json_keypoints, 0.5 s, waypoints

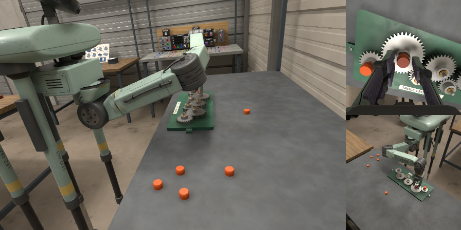R 580 362 71, 1 0 -100, 30 -95 0, 33. Base. Camera 639 -640 387, -19 89 -41, 98 16 -11
{"arm": {"points": [579.4, 361.7, 191.4, 572.1, 386.9, 71.3, 588.0, 336.2, 71.4]}, "base": [0.0, 0.0, 0.000]}

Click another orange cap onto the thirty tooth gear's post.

{"arm": {"points": [621.2, 327.8, 216.2, 612.4, 357.7, 96.2, 630.8, 298.3, 96.2]}, "base": [-0.3, -0.2, 0.000]}
